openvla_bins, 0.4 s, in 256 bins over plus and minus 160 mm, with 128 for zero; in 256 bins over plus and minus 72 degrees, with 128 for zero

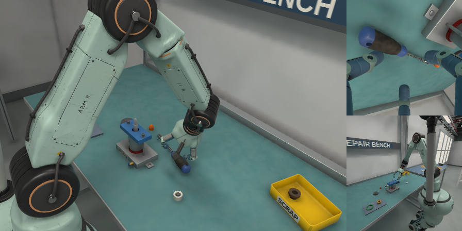R 19 101 1015, -25 46 85, -53 -80 28, 65, tips 0 -41 146, 35 21 146, -35 20 146. Base. Camera 1591, 3 -83 -55

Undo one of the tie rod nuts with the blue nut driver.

131 129 125 131 141 179 118 128 128 128 128 128 128 128 128 128 128 128 128
